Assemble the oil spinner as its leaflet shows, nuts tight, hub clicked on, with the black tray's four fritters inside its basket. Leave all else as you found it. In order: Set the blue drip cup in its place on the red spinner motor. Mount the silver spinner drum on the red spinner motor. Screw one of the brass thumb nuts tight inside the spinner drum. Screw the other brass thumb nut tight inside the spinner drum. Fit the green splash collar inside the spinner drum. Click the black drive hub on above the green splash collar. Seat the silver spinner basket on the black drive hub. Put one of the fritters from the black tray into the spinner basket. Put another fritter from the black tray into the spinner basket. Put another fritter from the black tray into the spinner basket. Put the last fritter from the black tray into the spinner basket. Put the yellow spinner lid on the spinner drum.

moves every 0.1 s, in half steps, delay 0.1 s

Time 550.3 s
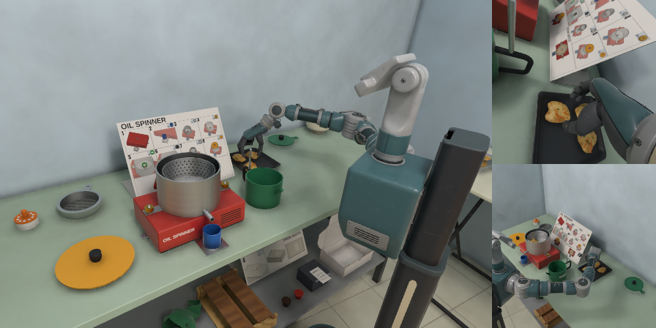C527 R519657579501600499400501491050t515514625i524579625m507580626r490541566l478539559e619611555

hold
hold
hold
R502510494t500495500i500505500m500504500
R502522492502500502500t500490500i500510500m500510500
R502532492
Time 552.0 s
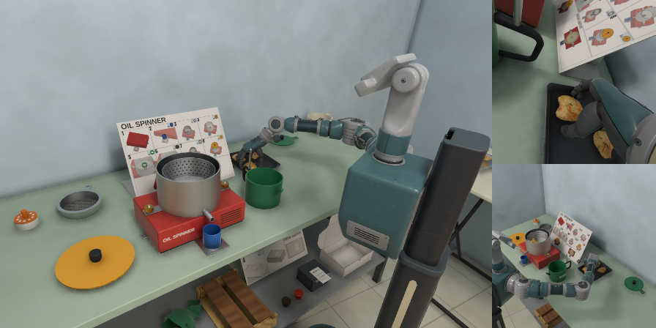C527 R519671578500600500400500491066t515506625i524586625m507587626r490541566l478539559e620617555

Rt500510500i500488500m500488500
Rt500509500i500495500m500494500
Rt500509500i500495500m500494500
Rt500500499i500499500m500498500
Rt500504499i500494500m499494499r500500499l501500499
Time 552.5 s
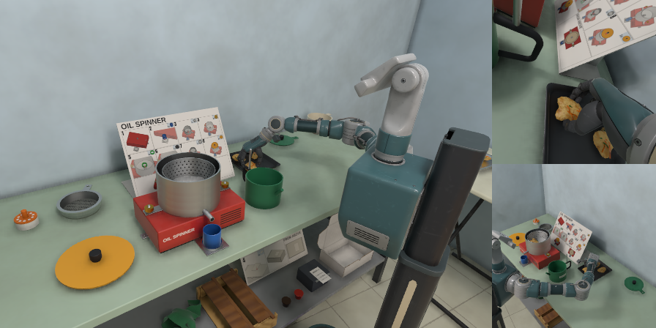C527 R520671578500600500400500491042t515518625i524574626m507575626r490541566l478539559e620617555

Rt501509498i499492499m499492498r500500497l501500497
Rt501513499i499491499m500492498
Rt501512498m500493498r500500497
Rt500510499i500494499m500494499r500500497l501500498
Ri500494499m500494499l501501498
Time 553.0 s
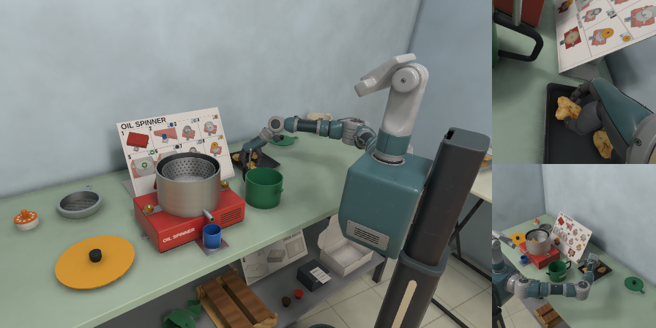C527 R520671578500600500400500491029t516523624i523567625m506568624r490541563l479539556e620617555

Rt500505499i500496499m500496499r500500497l500500498
Rt500503500m500497500r500500497l500500498
Rt500502500i500498500r500501498l500501498
Rt500501500l500501500
Rt500501500r500501501l500500501
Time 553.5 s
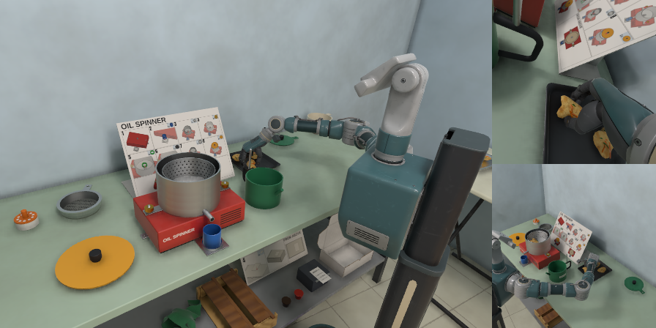C527 R519671578500600500400500491026t515524624i524565625m506566625r490541559l479540553e620617555

Rr500500503l500499502
Rl500499503
Rt500502500r500499503
Rm500499500l500500502
Rt500502500r500500502
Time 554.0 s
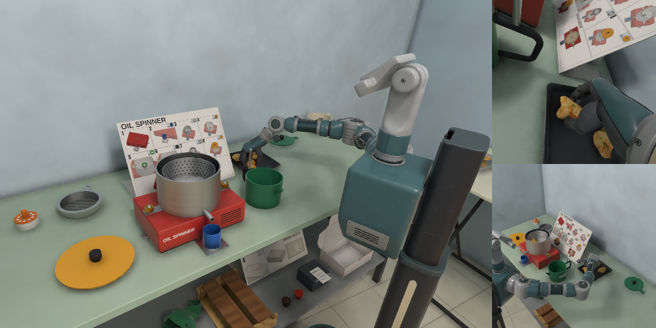C527 R519671578500600500400500491027t515522625i524564625m506565625r491541562l478539556e620617555

Rl501500501
R500492496l501500501
R500478496r500500501
R500460496l500500501
R500442496e502476502
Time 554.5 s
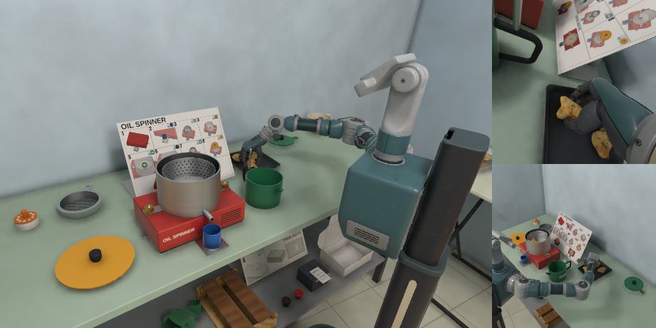C527 R519668577500600500400500491028t515522625i524564625m506566625r491541564l479539558e620616555

R496424490e496466504
R491410480
R483404467
R476402451
R467408437
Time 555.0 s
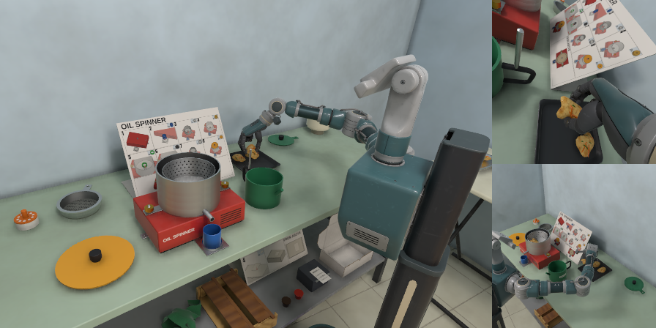C527 R517648573500600500400500491028t515522625i524564625m506566625r491541564l479539558e620609555

R463418428
R456428420
R454436414e456464494
R452442410
R452450406
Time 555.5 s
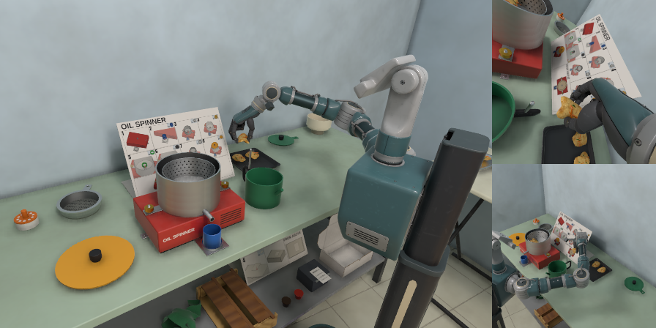C527 R507629554500600500400500491028t515522625i524564625m506565625r491541564l479539558e611601555

R450456404
R450460404
R448464402
R448464402e433468475
R448468400e433468471
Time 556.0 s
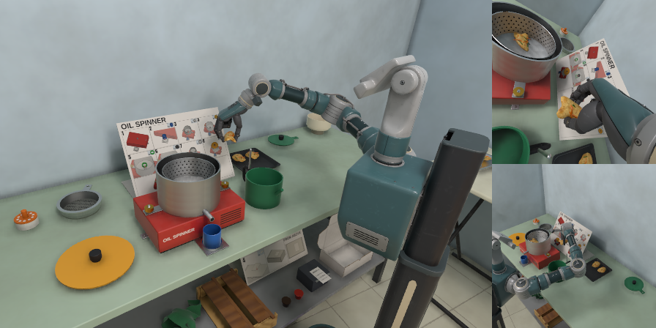C527 R494619531500600500400500491028t515522625i524564625m506565625r491541564l479539558e596594551

R448468402e432470467
R450474400e430476461
R448474400e430472455
R448482398
R446490398
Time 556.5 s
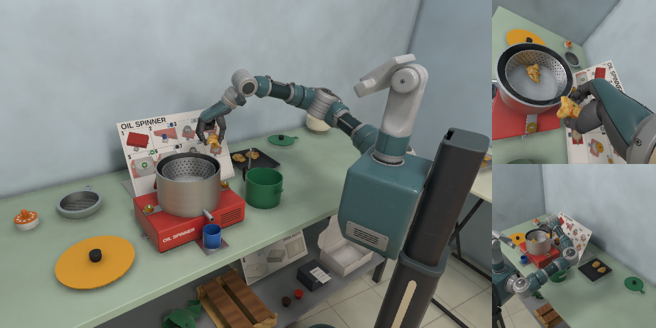C527 R480612506500600500400500491027t515522625i524564625m506565625r491541564l479539558e579586542

R450508402
R454526412
R467544433e461510468
R480554463
R495554484
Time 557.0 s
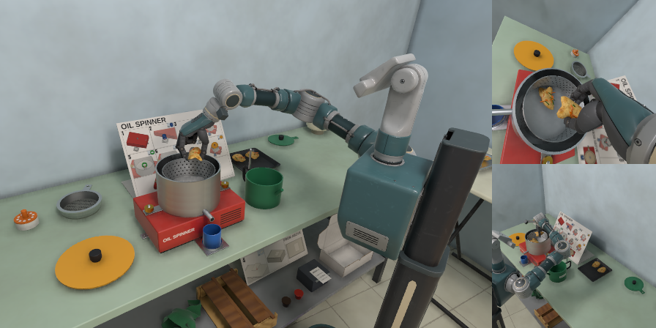C527 R469617485500600500400500491027t515522625i524564625m506565625r491541564l479539558e564584529

R500544496
R502528498
hold
R502504496
hold
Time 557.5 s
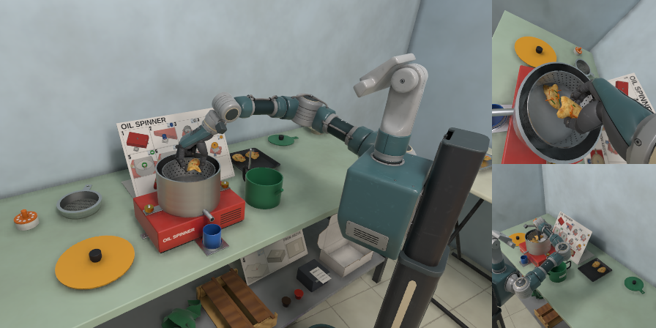C527 R469625485500600500400500491027t515522625i524564625m506565625r491541564l479539558e563589530

hold
hold
hold
R500498496
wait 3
R502514500
R502530502
R502544504
R502544502
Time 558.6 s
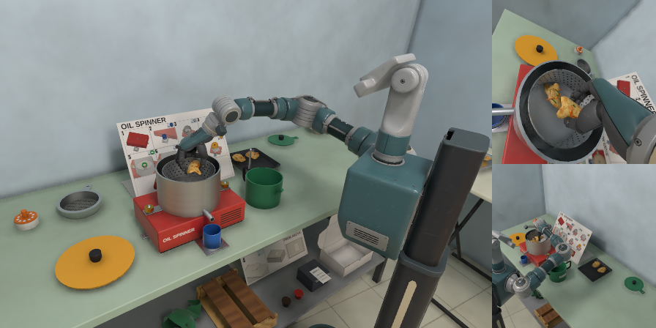C527 R469628485500600500400500491027t515522625i524564625m506565625r491541564l479539558e563590530

R502538498
R502528498500500500500
R500514496
hold
R500498498
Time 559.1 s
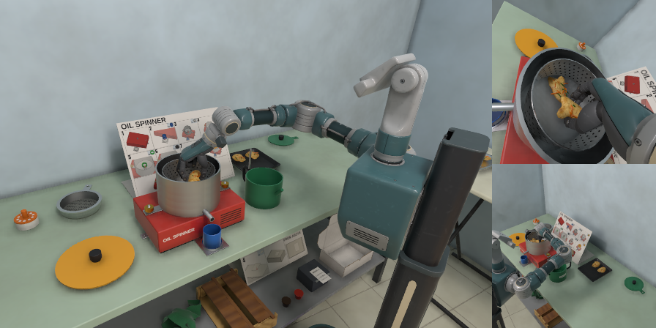C527 R469637486500600500400500491027t515522625i524564625m506565625r491541564l479539558e563595532

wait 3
Ri500499500r499500501
Rt500498500i500504501m500503501
Rt500492500i500513501m500512501l500500501
Rt500488500i500518500m500517500r500499501
Rt500489499i500516499m500515499
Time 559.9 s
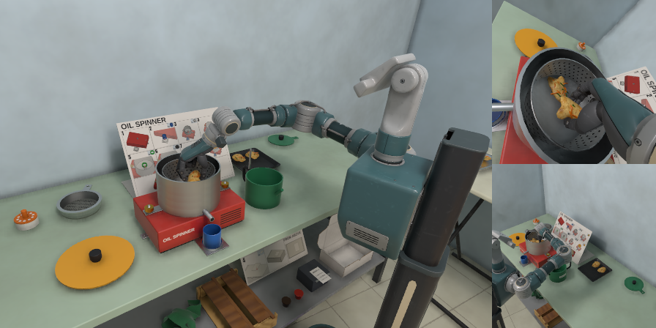C527 R469637486500600500400500491035t515519625i524569626m506570626r490541565l479539559e563595532

Rt500494499i500509499
hold
hold
hold
R500496496
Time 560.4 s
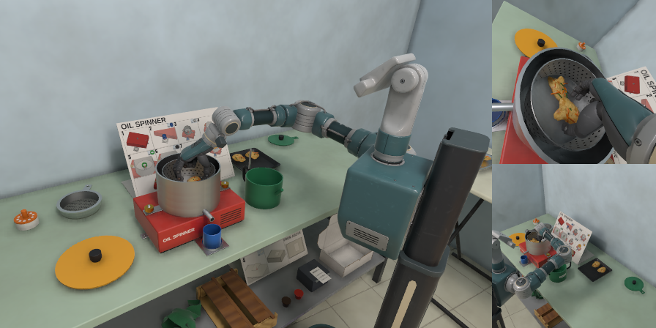C527 R469637486500600500400500491060t515510624i524584625m506585625r490540566l478539559e563595532

R500492496
R500482498
R502470498e500480496
R502452498500506500500
R504436502500514500500
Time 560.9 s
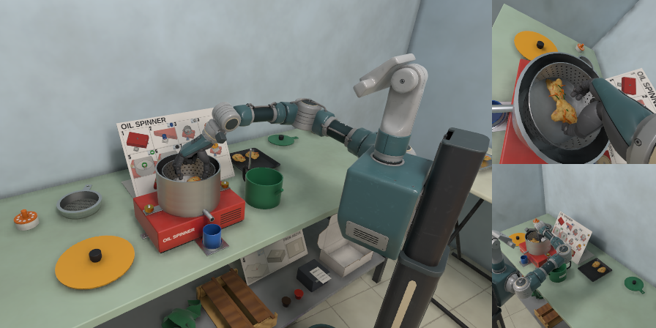C527 R469632486500600500400500491060t515510624i524584625m506585625r490540566l478539559e563593531

R511424520500524500500
R518424539500532500500
R529436563500538500500e531458515
R535454579500540500500e541468524
R540474588502540500500e545478528
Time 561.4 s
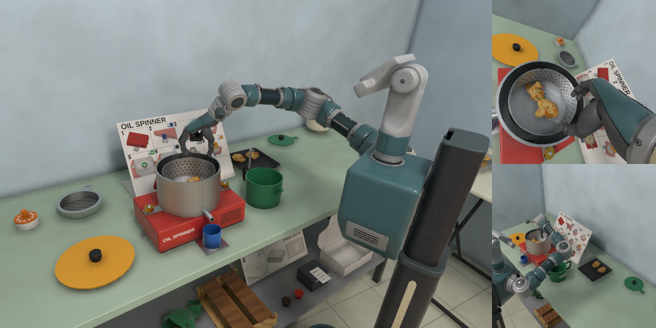C527 R473615495500600500401500516060t515510624i524584625m506585625r490540566l478539559e567583532

R540488592502540498500e545488528
R540496592500540498500e543494528
R540502592500540500500e543500528
R542508590502540500500e541502526
R540512590502540500500e541504524
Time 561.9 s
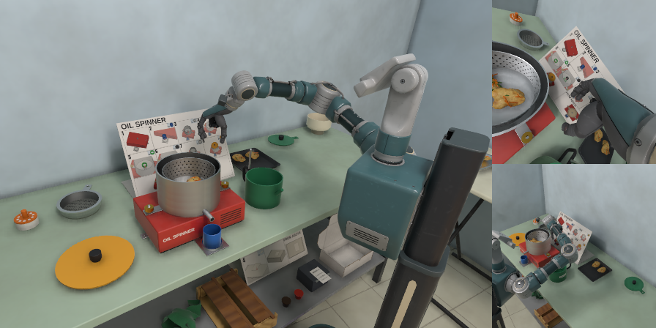C527 R483613519500600499413500550060t515510624i524584625m506585625r490540566l478539559e579579540

R540512590500540500500
R540516592500540498500
R540518590502540498500
R540520590502540500500
R540520590502540500500e531510515
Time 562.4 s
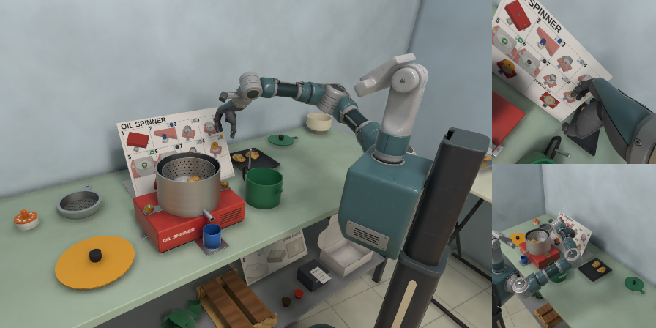C527 R493617543500600500436500577060t515510624i524584625m506585625r490540566l478539559e589581545

R542518590500538500500e527508513
R540516588500538500500e520506509
R540520590500540498500
R540524590502540498500
R540526588502540500500
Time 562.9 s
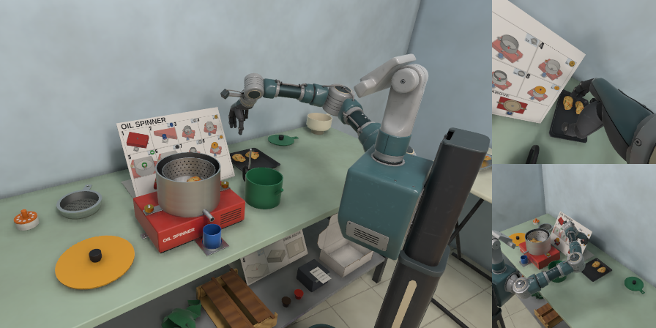C527 R503623567500600499466501594060t515510624i524584625m506585625r490540566l478539559e595583548

R540528588502540500500
R538530586502540500500e498516504
R538538584502540500500e494516502
R538542582502540500500e490518500
R535552579500540500500
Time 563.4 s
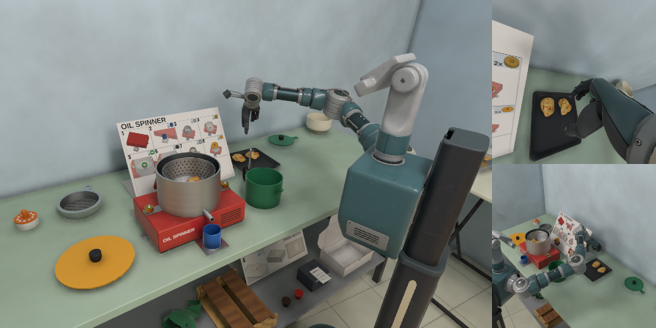C527 R513631590500600500500500600060t515510624i524584625m506585625r490540566l478539559e596587550

R533558573500540500500
R527568561502538500500
R522574547502536500500
R515574529502532500500
R509566514502526500500
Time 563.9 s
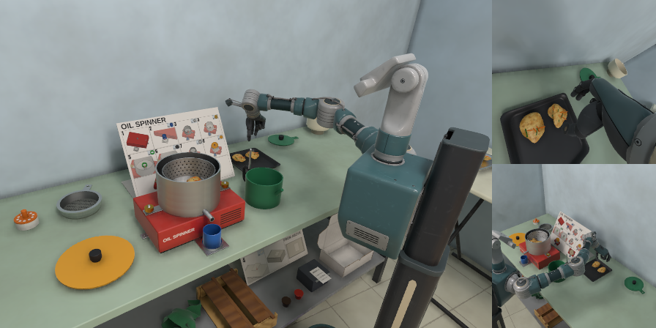C527 R520648606500600499533501594060t515510624i524584625m506585625r490540566l478539559e590596549

R502550502502516500500
R502536498
R502518496
Re494500498
R500498496
